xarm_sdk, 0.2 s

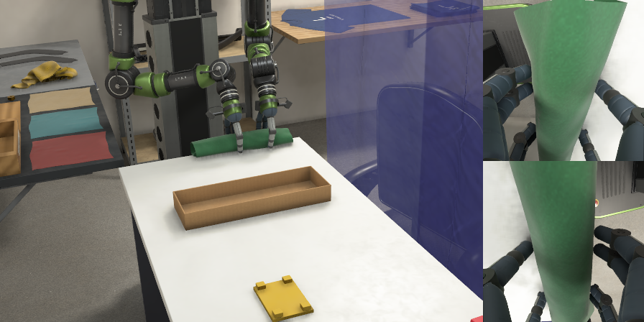R 311 14 805, 1 7 -100, -99 16 0, 70, tips 0 -44 146, 12 43 147, -12 43 147. L 329 117 806, -1 -7 -100, 99 -16 1, 70, tips 0 44 146, 12 -43 147, -12 -43 147. Base. Camera 2054 -730 1604, -83 36 -42, 42 91 -5
right.set_servo_cartesian([310.9, 14.0, 804.8, -179.9, 4.0, -99.1])
right.set_gripper_position(472)
right.move_thumb(0.0, -44.1, 145.6)
right.move_index(11.5, 42.9, 146.9)
right.move_middle(-11.5, 43.0, 147.0)
left.set_servo_cartesian([328.8, 116.6, 805.6, 179.7, 4.1, 80.6])
left.set_gripper_position(472)
left.move_thumb(0.0, 44.1, 145.7)
left.move_index(11.5, -43.1, 146.6)
left.move_middle(-11.5, -43.0, 147.1)
base.move(0.0, 0.0, 0.0)

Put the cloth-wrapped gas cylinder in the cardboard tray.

right.set_servo_cartesian([311.0, 14.0, 805.0, -180.0, 4.0, -99.2])
right.set_gripper_position(321)
right.move_thumb(0.0, -31.7, 145.6)
right.move_index(11.5, 30.8, 146.9)
right.move_middle(-11.5, 31.1, 147.0)
left.set_servo_cartesian([328.7, 116.6, 806.1, 179.7, 4.1, 80.6])
left.set_gripper_position(320)
left.move_thumb(0.0, 31.7, 145.7)
left.move_index(11.5, -30.7, 146.6)
left.move_middle(-11.5, -31.1, 147.1)
